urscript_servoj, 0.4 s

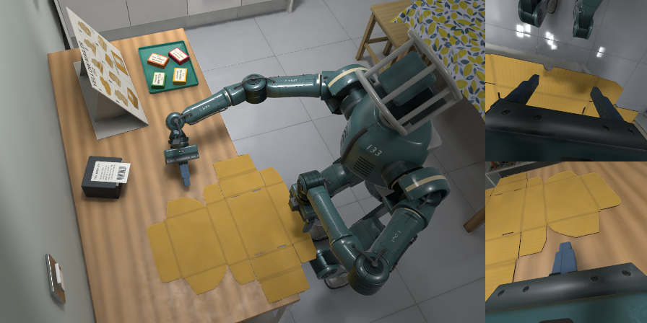R joints 78 28 -82 37 -43 75 -92, 638 -157 828, 6 82 -57, 100 -4 6, 0. L joints 98 33 -97 125 -85 84 -89, 328 84 846, -1 0 -100, 0 100 0, 100. Torso joints 271. Base. Camera 795 597 2120, -24 -50 -83, -94 34 6
servoj([1.3575, 0.4808, -1.4337, 0.6449, -0.7446, 1.3014, -1.6071]) # right
rq_move(255) # right
servoj([1.7146, 0.5808, -1.6900, 2.1877, -1.4865, 1.4726, -1.5466]) # left
rq_move(24) # left
set_torso([0.271])
set_base([0.000, 0.000, 0.0000])

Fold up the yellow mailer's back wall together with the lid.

servoj([1.3381, 0.4701, -1.4115, 0.6108, -0.7106, 1.2910, -1.5699]) # right
servoj([1.7143, 0.5817, -1.6902, 2.1874, -1.4872, 1.4724, -1.5476]) # left
set_base([0.000, 0.000, 0.0001])
